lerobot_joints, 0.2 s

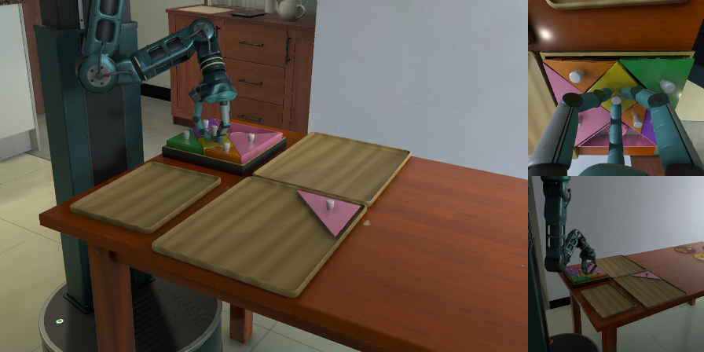R joints -64 -21 135 -40 -102 -113, 220 129 64, 0 0 -100, -96 27 0, 18, tips 0 -16 153, 15 9 153, -15 9 152. Torso joints 669. Base. Camera 1177 -769 530, -61 69 -40, 74 67 4
{"j1.pos": -64.2, "j2.pos": -21.0, "j3.pos": 134.7, "j4.pos": -40.3, "j5.pos": -101.6, "j6.pos": -112.7, "grip.pos": 12, "thumb_x.pos": 0.0, "thumb_y.pos": -16.3, "thumb_z.pos": 152.6, "index_x.pos": 15.3, "index_y.pos": 8.8, "index_z.pos": 152.9, "middle_x.pos": -14.8, "middle_y.pos": 8.6, "middle_z.pos": 152.0, "t1.pos": 668.6, "forward.pos": 0.0, "left.pos": 0.0, "turn_left.pos": 0.0}

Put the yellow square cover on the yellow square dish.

{"j1.pos": -64.2, "j2.pos": -20.6, "j3.pos": 136.0, "j4.pos": -40.6, "j5.pos": -102.9, "j6.pos": -113.8, "grip.pos": 27, "thumb_x.pos": 0.0, "thumb_y.pos": -29.3, "thumb_z.pos": 151.6, "index_x.pos": 25.3, "index_y.pos": 14.8, "index_z.pos": 152.0, "middle_x.pos": -25.8, "middle_y.pos": 14.6, "middle_z.pos": 152.0, "t1.pos": 668.6, "forward.pos": 0.0, "left.pos": 0.0, "turn_left.pos": 0.0}
